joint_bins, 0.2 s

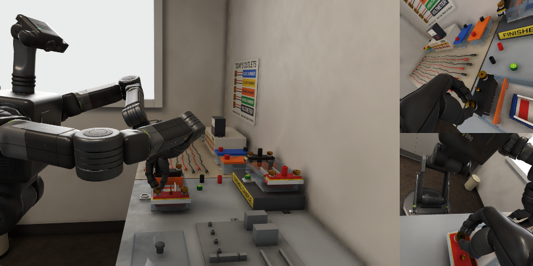R joints 93 33 -84 82 124 -93 -88, 454 -111 101, -1 1 -100, -76 65 1, 12, tips 15 33 125, 24 61 126, 6 60 125, -10 40 66, -22 39 60. L joints 115 26 -109 117 75 -102 138, 452 134 102, 1 0 -100, -64 -77 -1, 12, tips 15 -33 124, 24 -60 125, 6 -61 125, -10 -40 66, -21 -39 60. Torso joints 218. Base. Camera 452 -1005 442, 14 97 -19, 99 -14 3

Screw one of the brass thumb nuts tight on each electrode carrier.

128 128 128 127 128 128 128 34 128 128 128 128 128 128 128 128 128 128 128 128 128 128 128 128 128 128 128 128 128 128 34 128 128 128 128 128 128 128 128 128 128 128 128 128 128 128 128 128 128 128
